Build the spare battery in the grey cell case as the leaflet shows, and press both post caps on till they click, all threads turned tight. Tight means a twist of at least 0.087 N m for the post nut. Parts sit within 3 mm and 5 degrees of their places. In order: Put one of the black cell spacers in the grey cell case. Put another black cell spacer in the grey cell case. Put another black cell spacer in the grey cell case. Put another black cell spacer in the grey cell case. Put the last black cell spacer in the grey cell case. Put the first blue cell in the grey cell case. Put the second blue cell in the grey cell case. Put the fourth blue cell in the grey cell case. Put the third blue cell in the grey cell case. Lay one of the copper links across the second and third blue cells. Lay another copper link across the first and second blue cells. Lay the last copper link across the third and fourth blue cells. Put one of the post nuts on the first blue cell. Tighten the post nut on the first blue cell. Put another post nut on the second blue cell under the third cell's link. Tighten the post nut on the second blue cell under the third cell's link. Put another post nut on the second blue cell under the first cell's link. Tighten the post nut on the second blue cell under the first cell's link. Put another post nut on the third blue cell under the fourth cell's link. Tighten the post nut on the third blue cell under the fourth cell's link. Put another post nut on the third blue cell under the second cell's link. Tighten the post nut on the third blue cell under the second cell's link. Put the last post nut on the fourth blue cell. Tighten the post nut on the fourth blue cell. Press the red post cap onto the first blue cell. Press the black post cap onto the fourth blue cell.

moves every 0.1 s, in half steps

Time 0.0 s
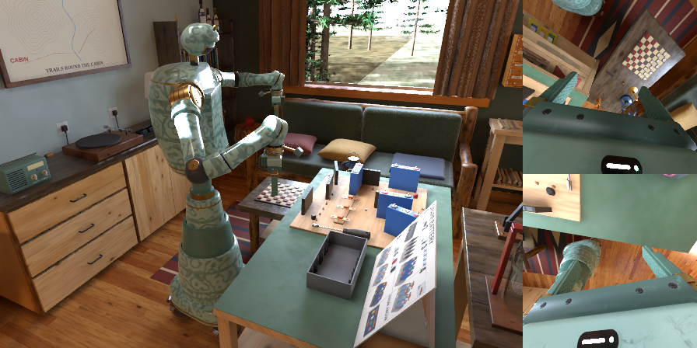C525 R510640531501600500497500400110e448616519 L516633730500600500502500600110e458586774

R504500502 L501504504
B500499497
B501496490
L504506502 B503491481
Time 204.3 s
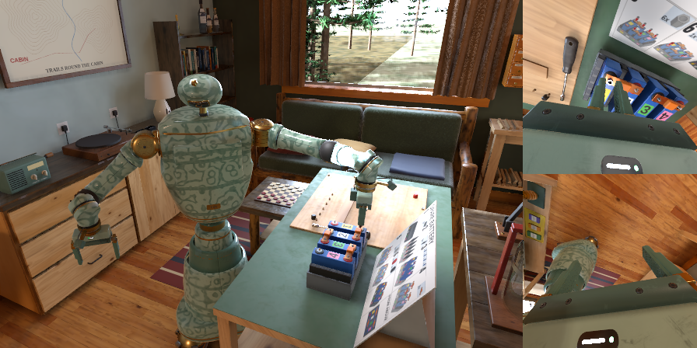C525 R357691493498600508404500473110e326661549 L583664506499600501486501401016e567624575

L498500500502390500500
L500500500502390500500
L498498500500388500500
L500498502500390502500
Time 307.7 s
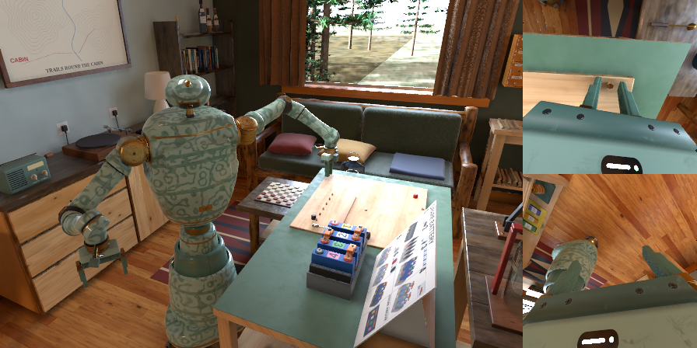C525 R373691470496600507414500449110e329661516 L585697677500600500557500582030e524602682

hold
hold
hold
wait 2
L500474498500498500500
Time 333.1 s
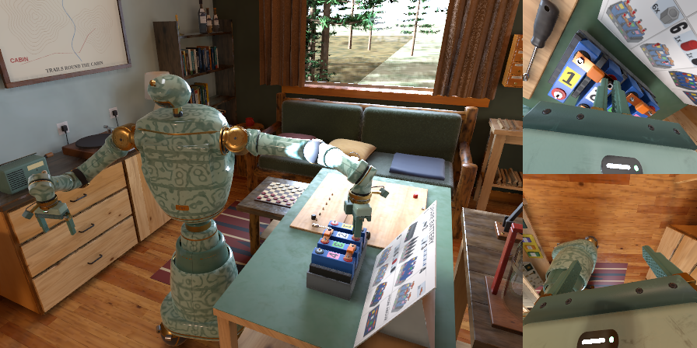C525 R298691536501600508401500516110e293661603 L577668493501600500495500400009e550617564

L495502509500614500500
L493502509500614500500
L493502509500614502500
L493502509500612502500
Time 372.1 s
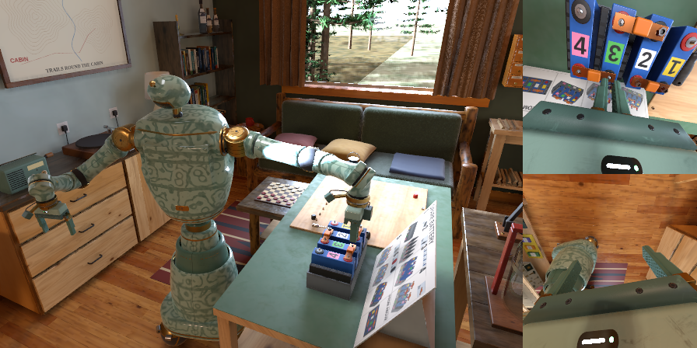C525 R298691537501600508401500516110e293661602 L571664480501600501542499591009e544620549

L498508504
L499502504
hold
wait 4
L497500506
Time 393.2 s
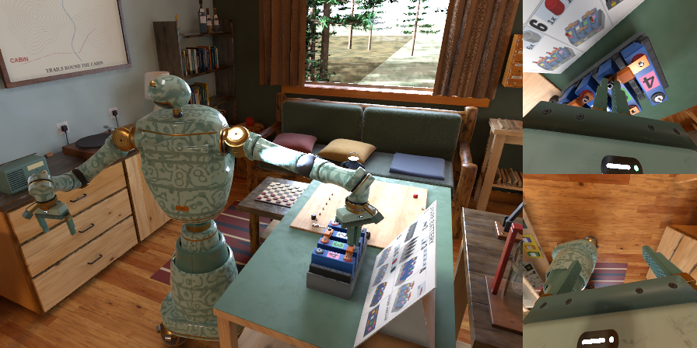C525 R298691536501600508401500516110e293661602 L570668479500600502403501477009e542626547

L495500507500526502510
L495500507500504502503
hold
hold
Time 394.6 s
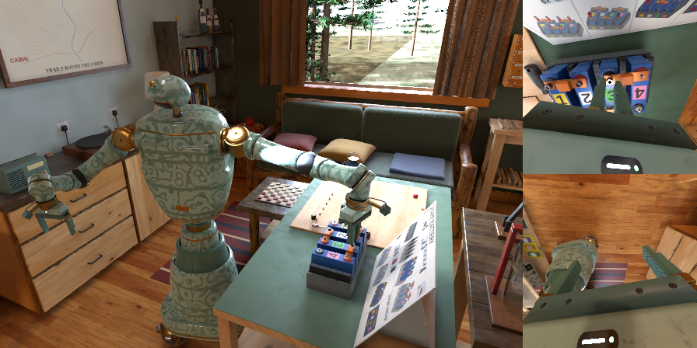C525 R298691536501600508401500516110e293661602 L570666480499600501437500422015e543624547

L498500504500388500500
L498502504500390502500
L498502504498388502500
L499500506500388500500
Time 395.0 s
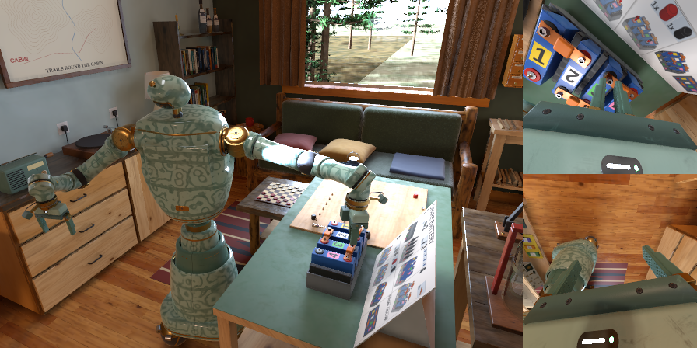C525 R298691536501600508401500516110e293661602 L570666479498600500513500401015e543623548

L499500506500390500500
L499500506500388500500
L499502506500390502500
L499502506500392502500
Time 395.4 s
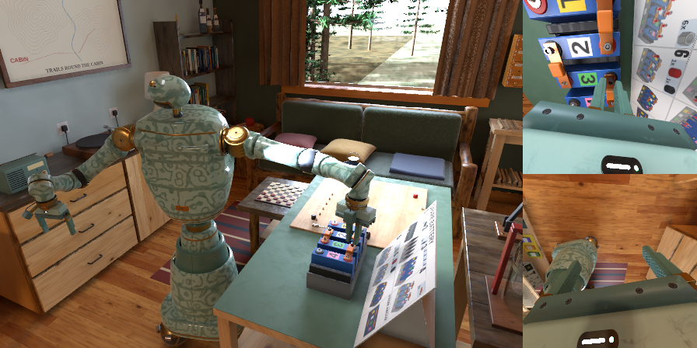C525 R298691536501600508401500516110e293661602 L570666479499600499581500441015e544622549

L498500504500392500500
L498500504500390500500
L499500504500388502500
L499502506500388502500
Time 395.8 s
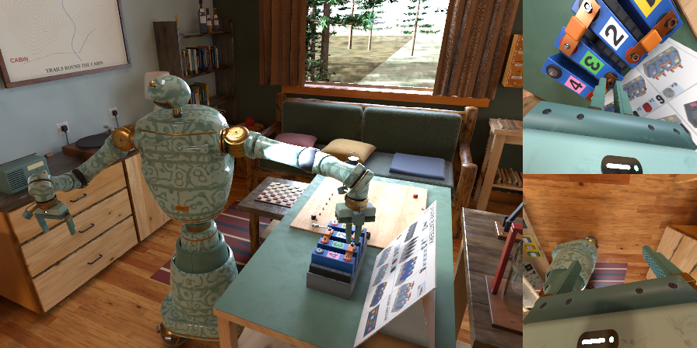C525 R298691536501600508401500516110e293661602 L570665479500600499599500517015e544621550

L498502504500390500500
L499502504500392500500
L499500504500390502500e488496482
L499500506500390502500
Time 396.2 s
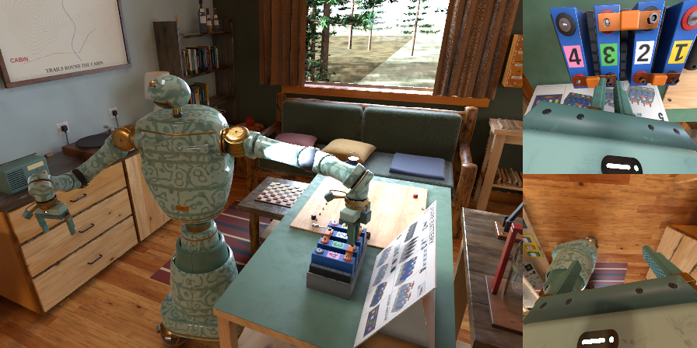C525 R298691536501600508401500516110e293661602 L570666479501600500557500582015e544620550

L499500506500390500500
L497502506500390500500
L498502504500388500500
L499500504500388500500
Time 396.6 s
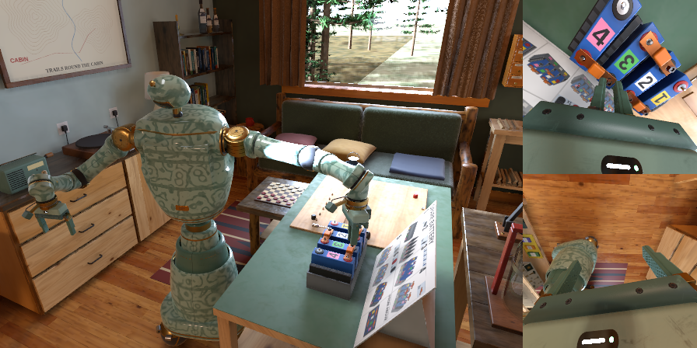C525 R298691536501600508401500516110e293661602 L570666480501600501480500598015e544619550

L499502506500396500500
L497510506500428500500
L498516504500462500500
L499514504
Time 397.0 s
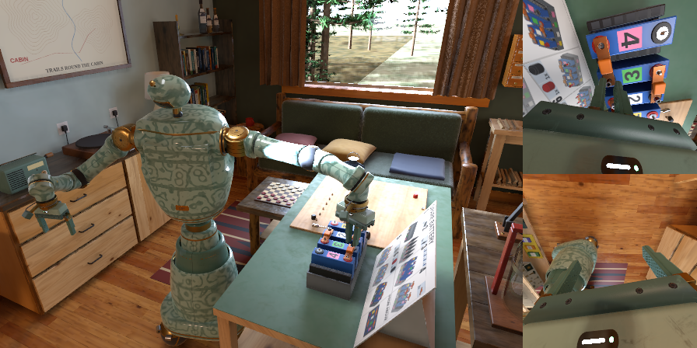C525 R298691537501600508401500516110e293661602 L570667480501600502432499573015e544619549

L499506504
L499500504498500500500
L498500504498500500485
hold
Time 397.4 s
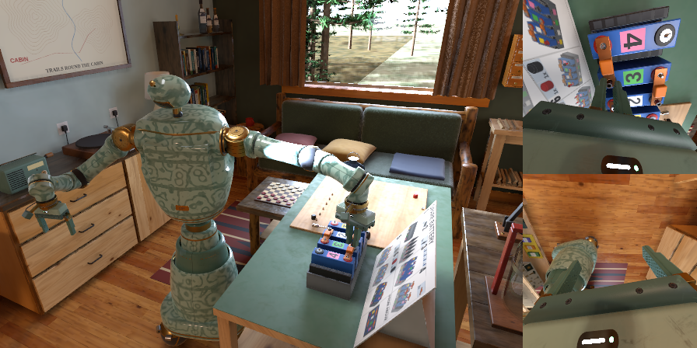C525 R298691536501600508401500516110e293661602 L570668479501600501431500572009e544619550

hold
hold
L497502506500508502500
L497502506500546500500
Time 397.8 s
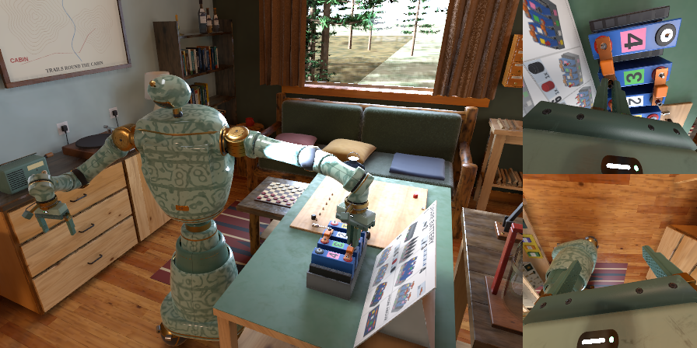C525 R298691536501600508401500516110e293661602 L570668479501600501432500574009e544619550

L497502506500586500500
L497502506500608500500
L497502506500612500500
L497502506500612500500
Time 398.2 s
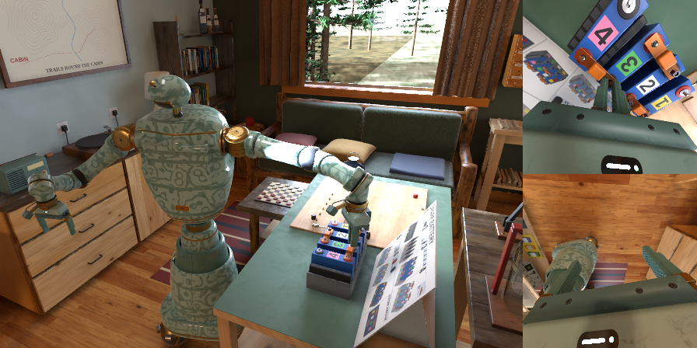C525 R298691536501600508401500516110e293661602 L570668479502600500496500600009e545620550

L497502506500612500500
L495502505500612500500
L495500505500612500500
L496500503500616500500e488506480
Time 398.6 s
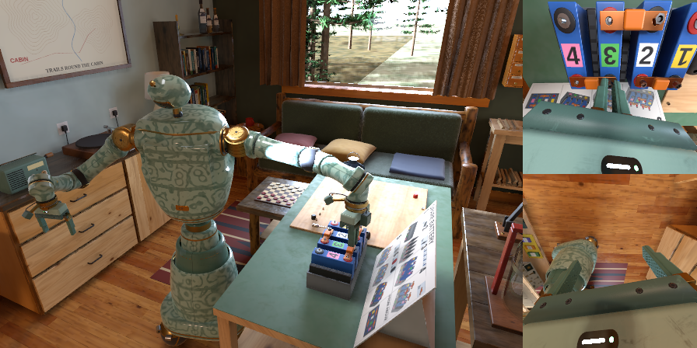C525 R298691536501600508401500516110e293661602 L570668479501600499569500573009e545621551

L496500503500616500500
L496500503500612500500
L495500505500614500500
L495500505498614500500
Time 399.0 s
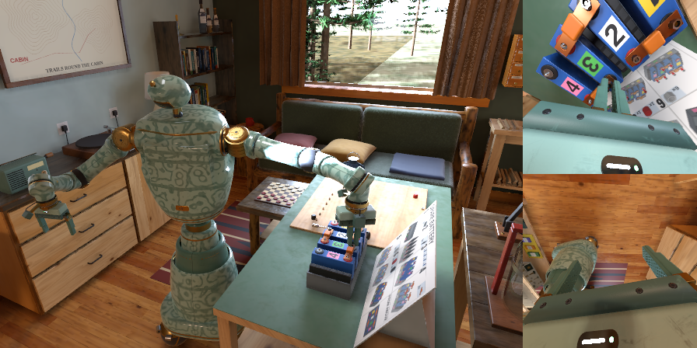C525 R298691536501600508401500516110e293661602 L570668479500600499600500499009e544621550

L495500505498612500500
L495500505500614500500
L495500505500614500500
L495500505500614500500
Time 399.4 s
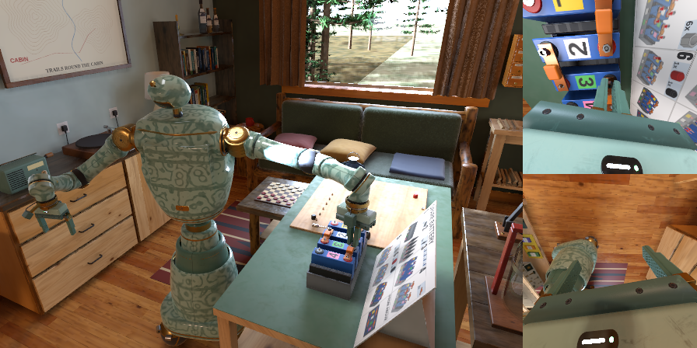C525 R298691536501600508401500516110e293661602 L570668479499600499568500426009e544623549

L495500505500612500500
L495500505500612500500e487504478
L495500505498614500500
L495500505500614500500
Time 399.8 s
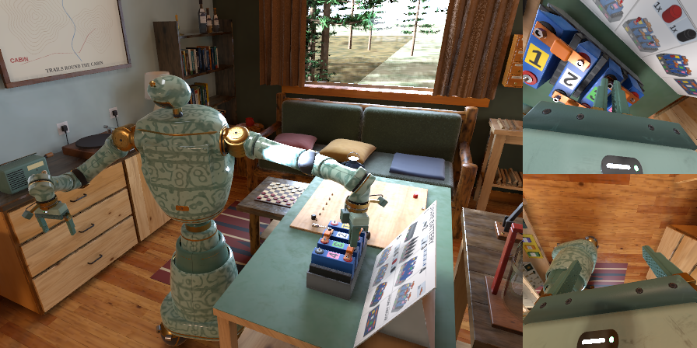C525 R298691536501600508401500516110e293661602 L570668479499600500493500400009e544623549

L495500505500612500500
L495500505500612502500
L495500507500612502500
L495500507500614500500
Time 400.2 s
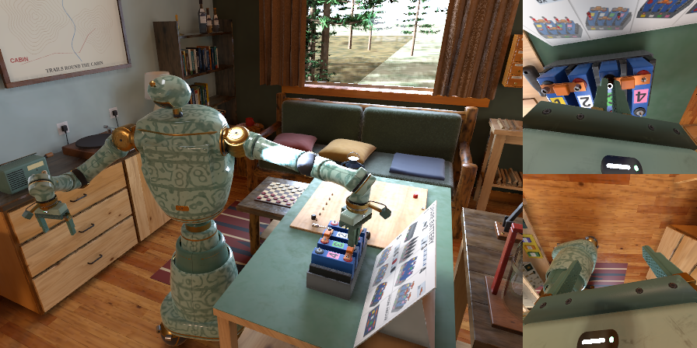C525 R298691536501600508401500516110e293661602 L570668479499600501423500436009e543624547

L495500507500606500500
L495500507500570500500
L495500507500528500510
L495500507500506502503
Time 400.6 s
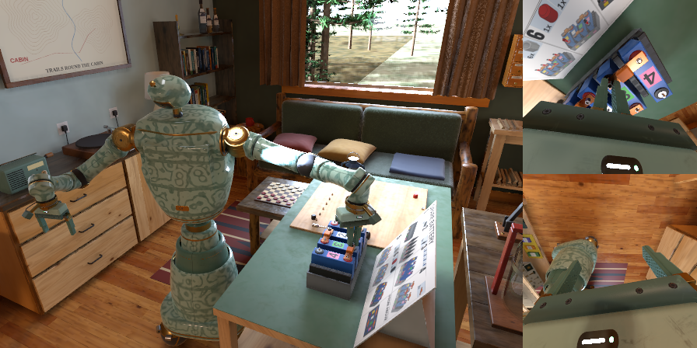C525 R298691536501600508401500516110e293661602 L570668479500600501402500481010e542625547

hold
hold
hold
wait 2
L499492506
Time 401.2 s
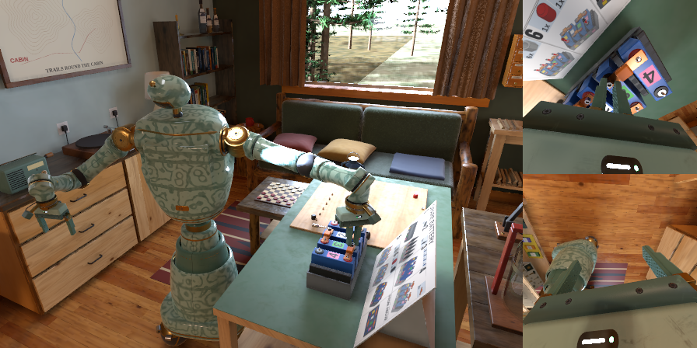C525 R298691537501600508401500516110e293661602 L570668480499600502402500482012e542625547

L499482506500492500500
L497486506500454500500
L497496506500414500503
L499500506500396500500
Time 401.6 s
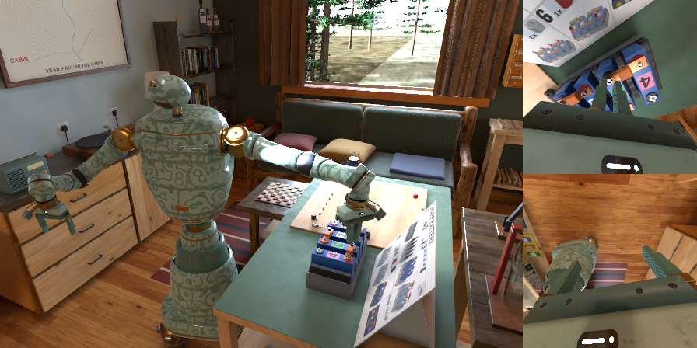C525 R298691537501600508401500516110e293661602 L570666480499600501412500452015e542624547

L499502506500390500500
L498502504500390500500
L498500504500388500500
L497500506500390500500
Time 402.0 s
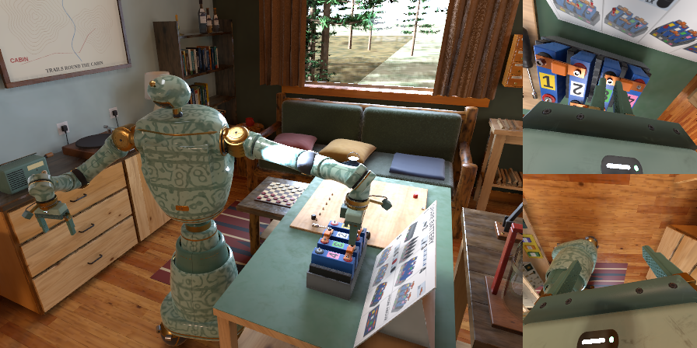C525 R298691536501600508401500516110e293661602 L570666479499600501473501404015e543623547

L497500506498390500500
L499502506498390502500
L499502504500388502500
L499502504500388502500
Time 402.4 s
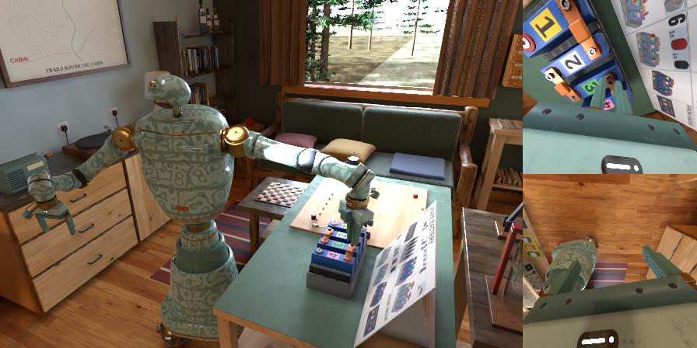C525 R298691537501600508401500516110e293661602 L570666480499600499550500413015e544622549

L498500504500388500500
L499500506500390500500
L499500506500390502500
L498502504500390502500
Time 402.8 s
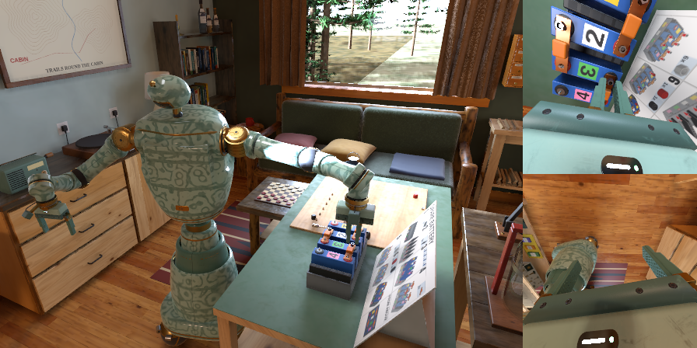C525 R298691537501600508401500516110e293661602 L570666480500600499597500477015e544621550

L498502504500392502500
L499500504500390500500
L499500506500390500500
L499500506500390502500
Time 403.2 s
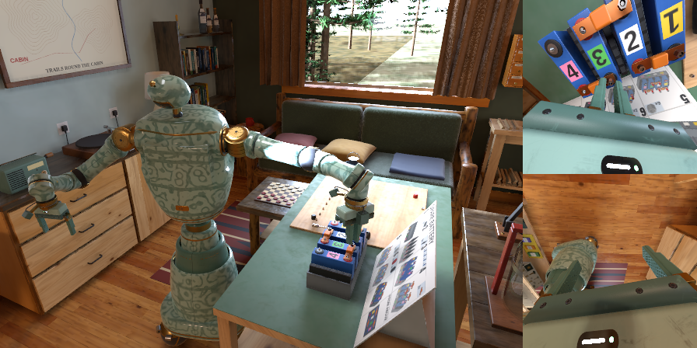C525 R298691537501600508401500516110e293661602 L570666479501600499584500554015e545620550

L499502506500390502500
L499502504500390500500
L499502504500388500500
L499500504500388500500
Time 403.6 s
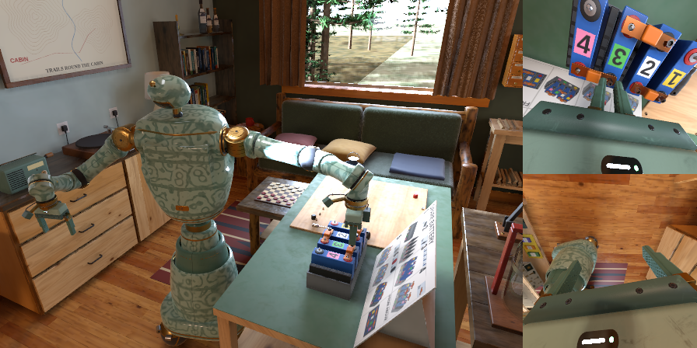C525 R298691536501600508401500516110e293661602 L570666479502600500520500598015e544620550

L497500506500388502500e490492481
L498500504500390502500
L499502504500394500500
L497512506500430500500
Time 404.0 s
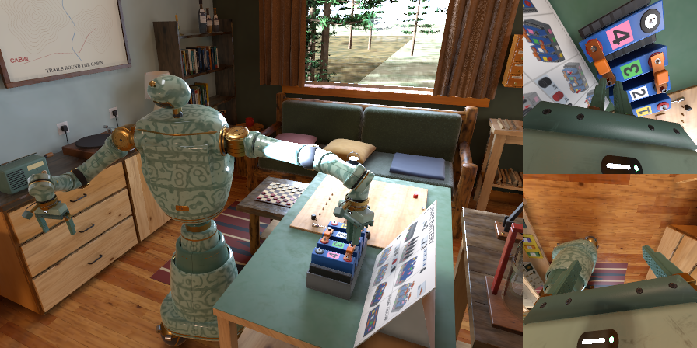C525 R298691537501600508401500516110e293661602 L570666480501600501444499583015e544618549

L497518506500464500500
L499514504500486500500
hold
hold
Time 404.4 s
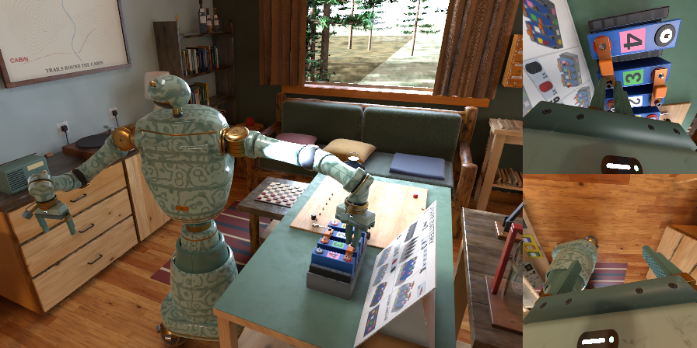C525 R298691536501600508401500516110e293661602 L570668480501600502431499572015e544619549

L499500506498502500485
L499500506
L497502506500500500500
hold
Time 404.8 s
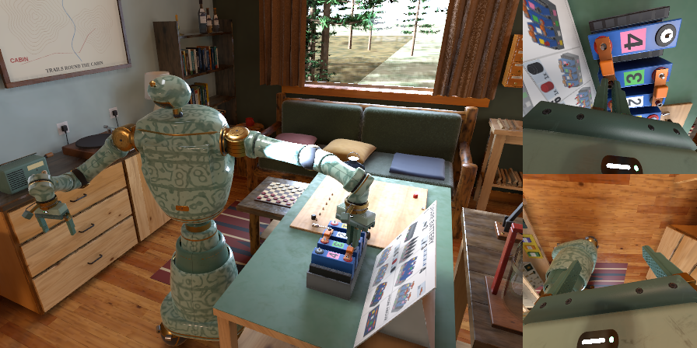C525 R298691536501600508401500516110e293661602 L570668479501600501431500573009e545619550

L497500506500508500500
L497500506500546500500
L497500506500586500500
L497500506500608500500
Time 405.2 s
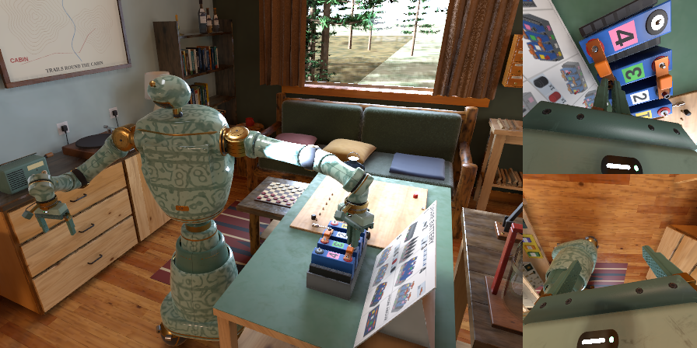C525 R298691536501600508401500516110e293661602 L570668479501600500456500590009e545619550

L497500506500614500500
L497500506500612500500
L497500506500612500500
L498500504500612500500
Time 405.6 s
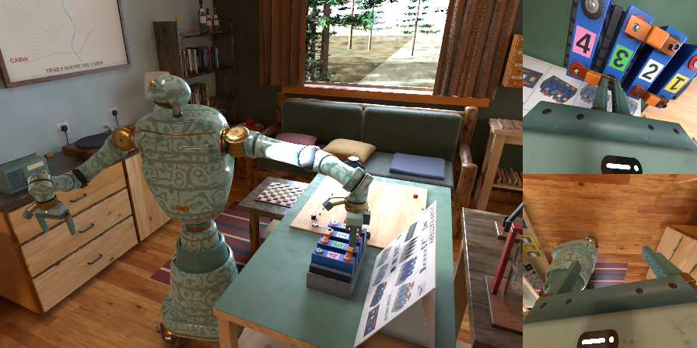C525 R298691536501600508401500516110e293661602 L570668480501600500535500594009e545620551

L498500504500614500500
L498500504500614500500
L498500504498612500500
L498500504498610500500
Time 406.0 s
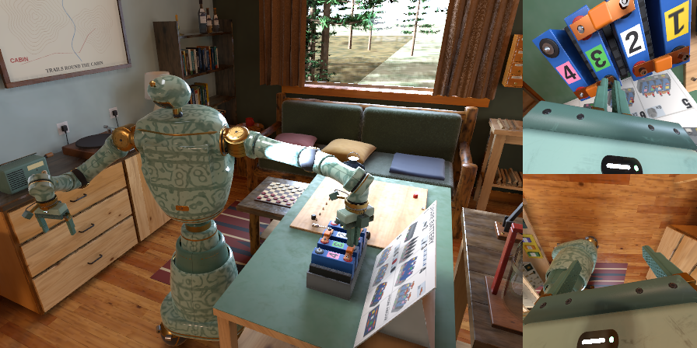C525 R298691536501600508401500516110e293661602 L570668480500600499593500538009e545621550

L498500504498612500500
L496500503500612500500
L496500503500612500500
L496500503498610500500
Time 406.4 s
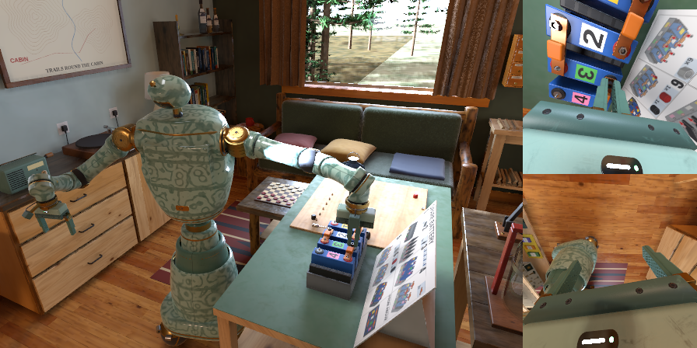C525 R298691536501600508401500516110e293661602 L570668480499600500591500458009e544622550

L496500503498610500500
L496500503498612500500e488504480
L495500505498612500500
L493500505498612500500
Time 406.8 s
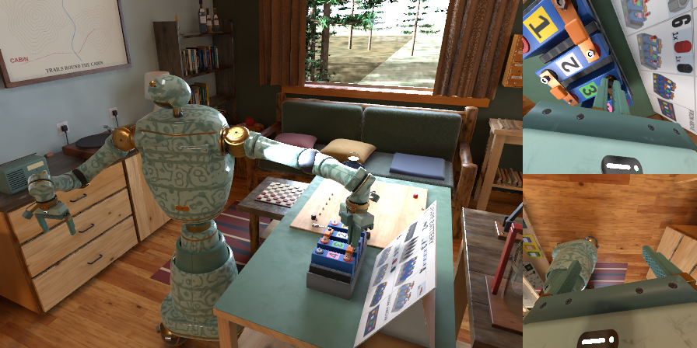C525 R298691536501600508401500516110e293661602 L570668479499600499533500405009e544622549

L493500505500612500500
L493500505500612500500
L495500505500612500500
L495500507500612500500
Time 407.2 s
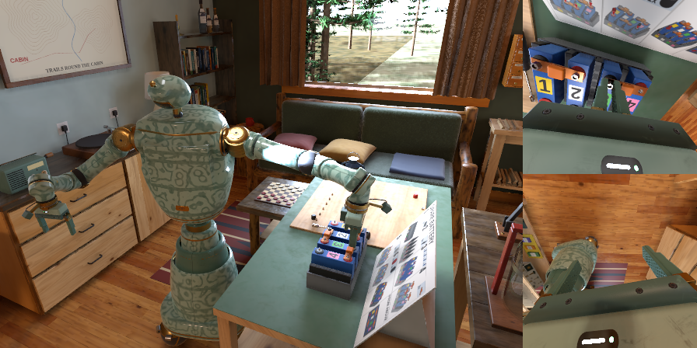C525 R298691536501600508401500516110e293661602 L570669479499600501454500411009e543624548

L495500507500612500500
L495500507500612500500
L495500507500604502500
L495500507500566502500
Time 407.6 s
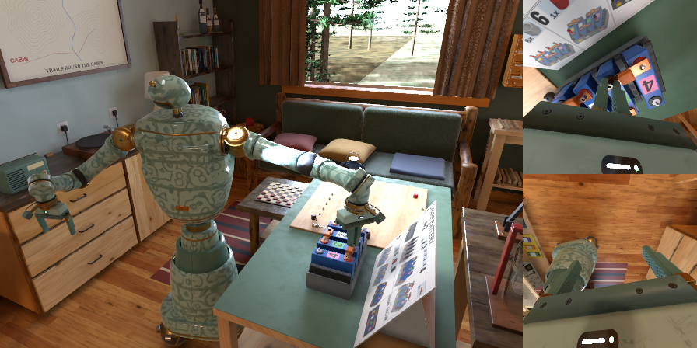C525 R298691536501600508401500516110e293661602 L570669479500600501404500471009e543625548

L495500507500526500510
L495500507500504500503
hold
hold
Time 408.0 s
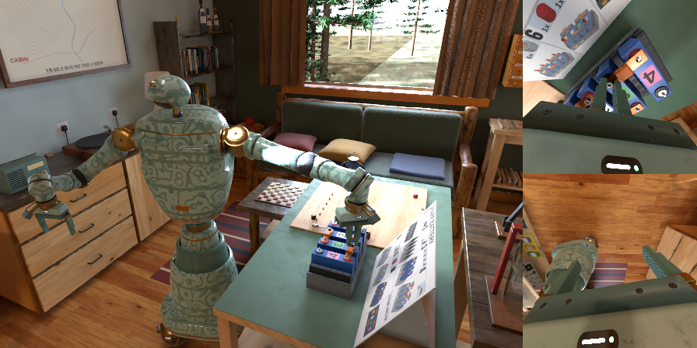C525 R297691537501600508401500516110e293661602 L570668480500600501402500482012e543625548

hold
hold
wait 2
L499488506
L499478506500492500500
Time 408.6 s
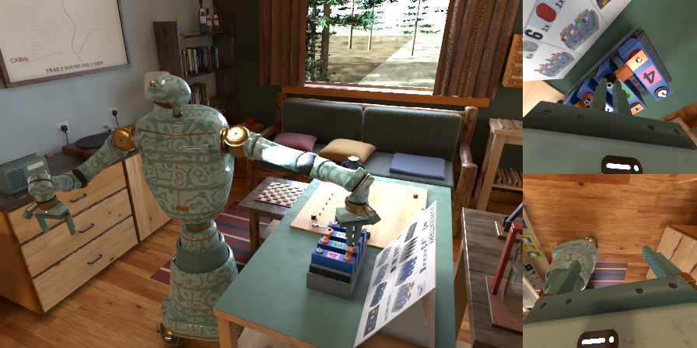C525 R298691536501600508401500516110e293661602 L570668480500600501402500482012e543625548

L497484506500456500500
L497496506500414500504
L499502506500394502500
L499500506500390502500
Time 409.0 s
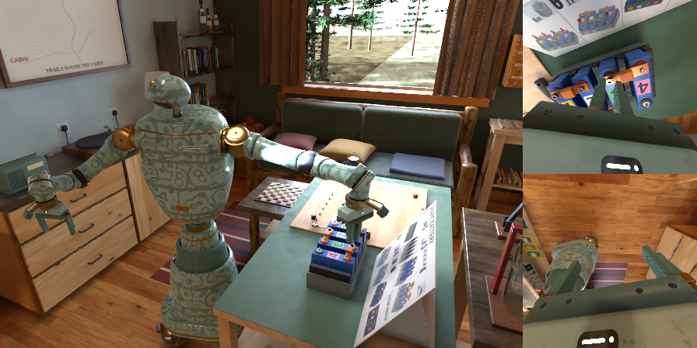C525 R298691536501600508401500516110e293661602 L570666480499600501423500437016e543623547

L498500504500388500500
L497500506500390500500
L499502506500388500500
L499502506500390500500
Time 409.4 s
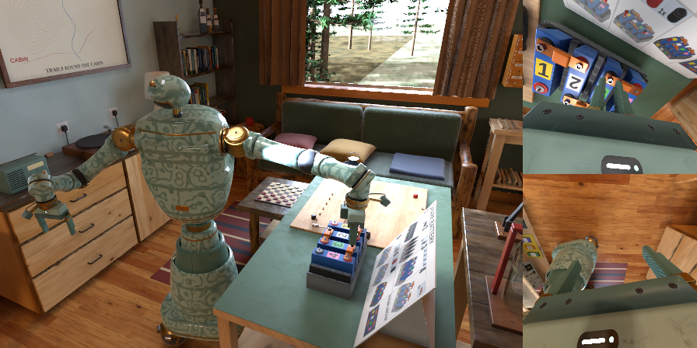C525 R298691536501600508401500516110e293661602 L570665480499600500492500400016e544622549

L498500504500388502500
L498500504500388502500
L499502504500390500500
L499502504500390500500
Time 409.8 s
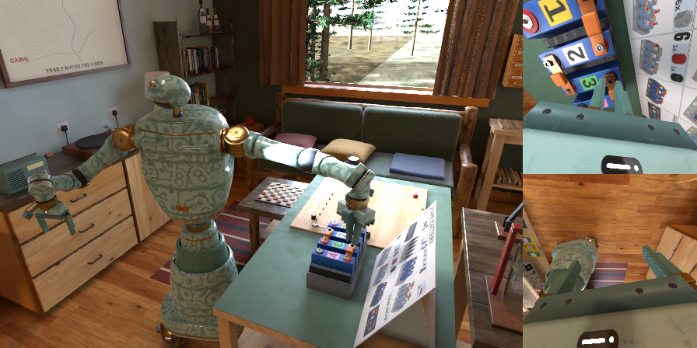C525 R298691537501600508401500516110e293661602 L570665479499600499567500425016e544621549

L499500506500390500500
L499500506500390502500
L499502504500388502500
L499502504500390500500e492492483
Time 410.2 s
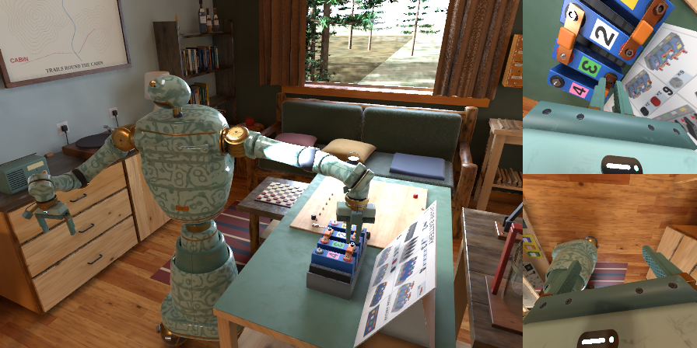C525 R298691537501600508401500516110e293661602 L570665479500600499600500497016e544621550

L498500504500390500500
L499498506500388500500
L499502506500392502500
L499502504500390502500
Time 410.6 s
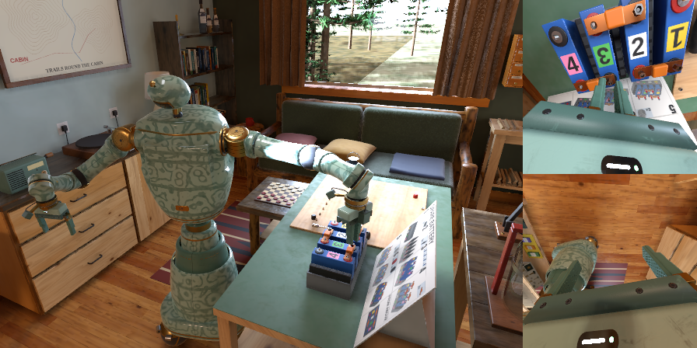C525 R298691537501600508401500516110e293661602 L570665480501600499572500569016e545619550

L499500504500390500500
L497500506500388500500
L497502506500390500500
L499500504500390500500
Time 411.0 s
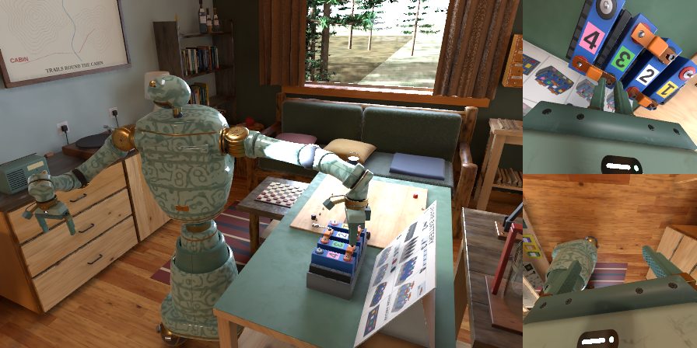C525 R298691537501600508401500516110e293661602 L570665480501600500500500600016e545618550

L499500504500390500500
L499502504500396500500
L499512504498428500500
L498520504498464500500
